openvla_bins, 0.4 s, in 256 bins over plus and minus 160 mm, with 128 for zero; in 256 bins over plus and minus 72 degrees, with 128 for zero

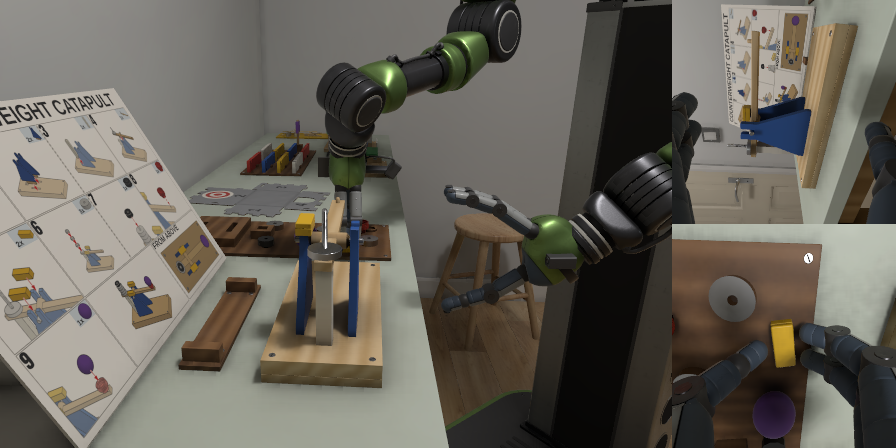R 17 23 831, 0 97 24, 5 24 -97, 25, tips 0 -22 145, 12 20 147, -12 20 147. L 150 34 638, -100 1 8, 3 95 31, 126, tips 0 75 145, 12 -74 147, -12 -74 147. Base. Camera 1069, 0 -95 -31

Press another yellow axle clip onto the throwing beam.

128 128 128 128 128 128 34 128 132 128 128 124 128 128 124 128 128 128 128 128 128 128 255 128 128 128 128 128 128 128 128 128 128 128 128
